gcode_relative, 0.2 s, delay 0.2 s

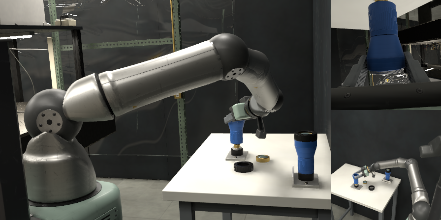R 745 -118 133, 59 70 -40, -77 64 0, 57. Base. Camera -572 -633 410, 85 51 -16, 50 -86 -7

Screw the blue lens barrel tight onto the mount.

G91 G1 X0.1 Y0.0 Z-6.7 A0.0 B0.0 C0.0 S47.0
